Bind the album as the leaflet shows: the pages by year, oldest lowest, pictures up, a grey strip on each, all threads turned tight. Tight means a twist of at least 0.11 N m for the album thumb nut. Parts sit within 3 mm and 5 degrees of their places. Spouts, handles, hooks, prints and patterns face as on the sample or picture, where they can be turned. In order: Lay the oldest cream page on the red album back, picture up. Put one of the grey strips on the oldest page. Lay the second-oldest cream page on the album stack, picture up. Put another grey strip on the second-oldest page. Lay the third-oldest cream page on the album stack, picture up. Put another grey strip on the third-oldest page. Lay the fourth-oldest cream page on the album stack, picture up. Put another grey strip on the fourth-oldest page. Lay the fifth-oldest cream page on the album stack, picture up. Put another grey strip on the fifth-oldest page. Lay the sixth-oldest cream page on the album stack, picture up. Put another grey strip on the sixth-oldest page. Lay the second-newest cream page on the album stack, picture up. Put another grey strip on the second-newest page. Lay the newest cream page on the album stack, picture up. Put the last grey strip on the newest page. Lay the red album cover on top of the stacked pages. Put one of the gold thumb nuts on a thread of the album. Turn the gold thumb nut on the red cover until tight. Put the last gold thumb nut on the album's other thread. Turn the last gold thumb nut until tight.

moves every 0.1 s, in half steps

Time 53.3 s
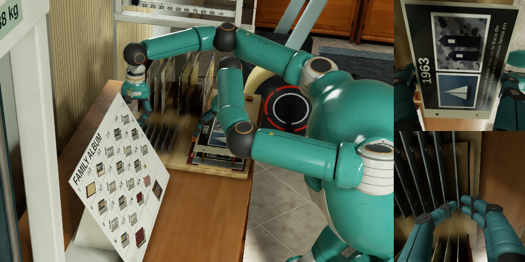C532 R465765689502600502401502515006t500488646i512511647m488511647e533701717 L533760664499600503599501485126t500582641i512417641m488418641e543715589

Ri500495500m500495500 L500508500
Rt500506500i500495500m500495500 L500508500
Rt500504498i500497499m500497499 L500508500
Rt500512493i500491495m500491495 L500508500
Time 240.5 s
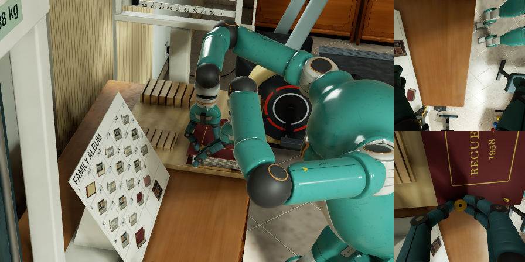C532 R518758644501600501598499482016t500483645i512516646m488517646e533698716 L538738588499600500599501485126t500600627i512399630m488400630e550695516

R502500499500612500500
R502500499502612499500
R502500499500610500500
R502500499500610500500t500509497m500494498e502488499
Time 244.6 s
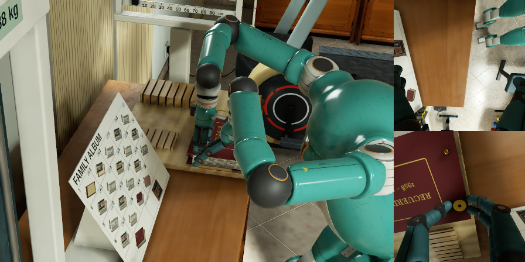C532 R519758644501600502478502402028t500477646i512521647m488522646e533695716 L538738588500600500599501485126t500600627i512399630m488400630e550696516

R498500501498388501500e500504500
R499500498498390501500
R499500498501390502500
R500502500501388502500
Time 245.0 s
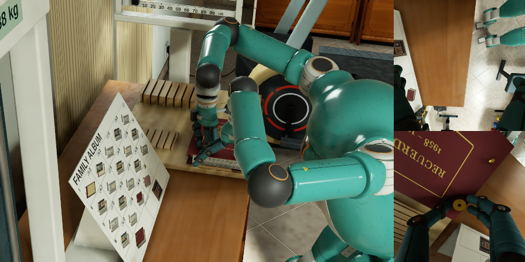C532 R519758644501600501548501412028t500477646i512521647m488522646e533697716 L538738588499600500599501486126t500600627i512399630m488400630e550695516

R500500500500386500500e499508503
R500500500500388500500i500501500
R499500498500390500500e497506499
R499500498500388500500
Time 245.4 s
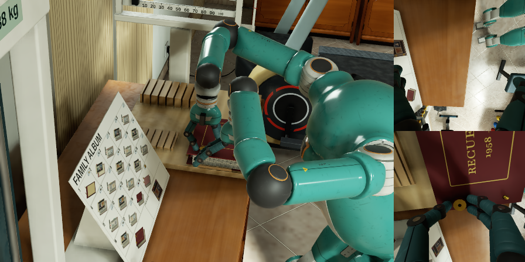C532 R518758644501600502599499488028t500477646i512522647m488522646e533698716 L538738588499600500599501485126t500600627i512399630m488400630e550696516

R500500500500388500500e499502498
R500500500500388500500
R500500500498388501500
R502502499500390500500
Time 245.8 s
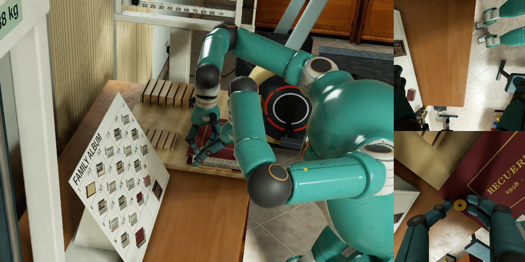C532 R519758644501600502582498558028t500477646i512522647m488522646e532700716 L538738588499600500599501486126t500600627i512399630m488400630e550696516

R500500500501398502500t500505500i500495500m500496500e498502496
R500500500500436500500m500495500
Rt500506500i500495500
Rt500505500i500495500m500495500
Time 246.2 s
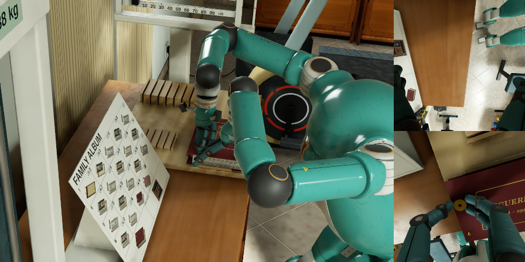C532 R519758644501600502536498593020t500481646i512518647m488518646e532701715 L538738588499600500599501485126t500600627i512399630m488400630e550695516

R500500500500510500500t500502499i500499500m500499500
R500500500500548500500t500506498i500496499m500497499
R500502500500588500500t500510495i500493497m500494497
R498500501500608500500t500512495i500492497m500492497
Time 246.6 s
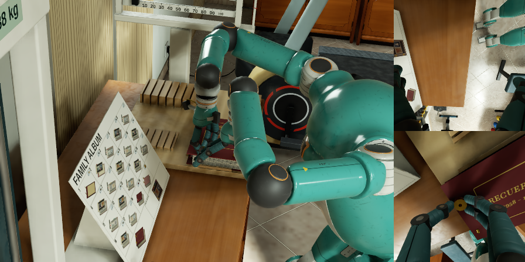C532 R519758644501600502557498582018t500482646i512516647m488517646e532700716 L538738588499600500599501485126t500600627i512399630m488400630e550695516

R501500502500612500500i500492497e503490501
R501500502500612500500t500512496i500491497m500492498
R501500502500610500500
R501500502500610500500m500493498e502490499
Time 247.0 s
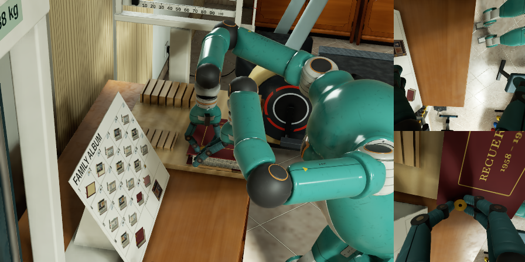C532 R518758644501600501599499513016t500483645i512516646m488516646e533699716 L538738588499600500599501485126t500600627i512399630m488400630e550695516

R501500502500612500500
R502500499499612498500
R502500499499610498500
R502500499499612498500e503488501
